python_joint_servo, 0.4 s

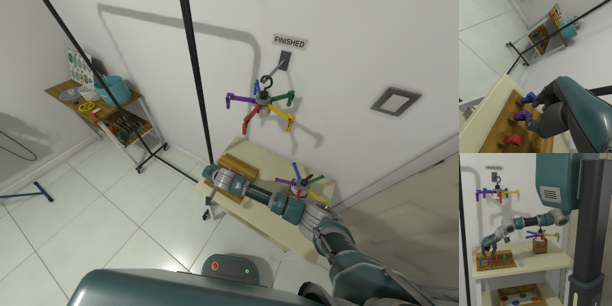R joints 37 16 -76 90 15 -50 10, 475 136 89, 29 -10 -95, 44 90 4, 11, tips 15 28 125, 15 65 125, 7 44 74, -10 40 66, -22 40 59. Torso joints 841. Base. Camera 127 8 788, 60 8 -80, 13 -99 0
arm.servo_j([0.637, 0.271, -1.330, 1.579, 0.260, -0.872, 0.176])
arm.gripper.move(0.011)
arm.move_thumb(0.015, 0.028, 0.125)
arm.move_index(0.015, 0.065, 0.125)
arm.move_middle(0.007, 0.044, 0.074)
arm.move_ring(-0.010, 0.040, 0.066)
arm.move_little(-0.022, 0.040, 0.059)
torso.move(0.841)
base.move(0.000, 0.000, 0.000)

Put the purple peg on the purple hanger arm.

arm.servo_j([0.622, 0.260, -1.334, 1.531, 0.245, -0.831, 0.173])
arm.move_ring(-0.010, 0.040, 0.065)
arm.move_little(-0.021, 0.040, 0.059)
